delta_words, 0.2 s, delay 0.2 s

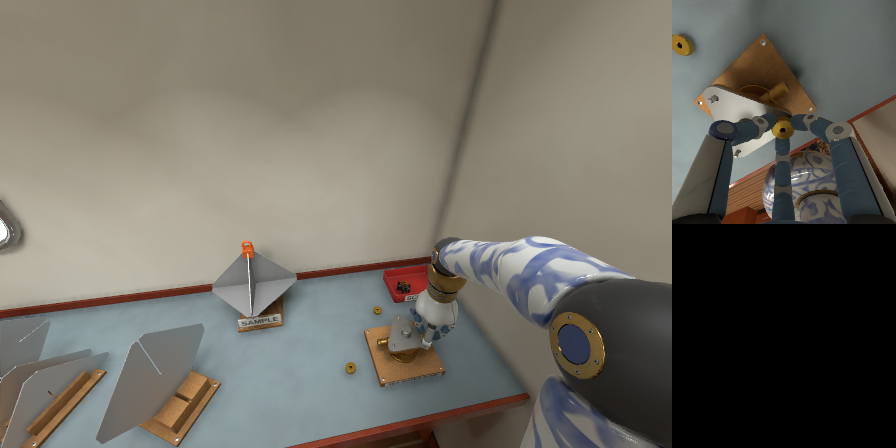R 226 566 382, 0 100 0, 55 0 -84, 20, tips 0 -19 146, 14 9 146, -16 7 146. Base. Camera 669, 0 54 84, 100 0 0

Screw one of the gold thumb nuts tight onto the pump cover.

R right 1 cw 23 close 15t500516492i482489488m520491488 B500500500
